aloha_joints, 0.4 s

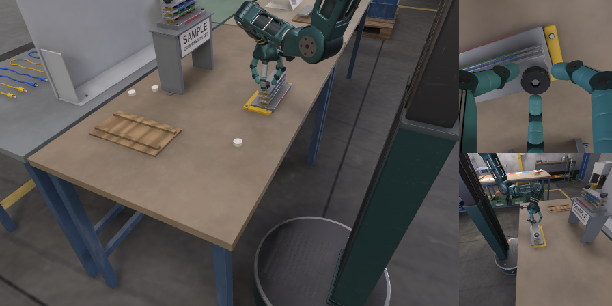R joints 23 9 89 -39 -111 -76, 351 -189 901, 0 -1 -100, 73 68 0, 43, tips 0 -30 152, 26 15 152, -26 15 152. Torso joints 828. Base. Camera -4 763 1442, 35 -67 -65, -89 -45 -2
[0.408, 0.151, 1.556, -0.685, -1.932, -1.335, 0.29, 0.000, -0.030, 0.152, 0.026, 0.015, 0.152, -0.026, 0.015, 0.152, 0.828, 0.000, 0.000, 0.000]

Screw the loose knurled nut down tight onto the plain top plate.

[0.402, 0.004, 1.734, -0.663, -1.509, -1.905, 0.30, 0.000, -0.030, 0.152, 0.027, 0.015, 0.152, -0.026, 0.015, 0.152, 0.828, 0.000, 0.000, 0.000]
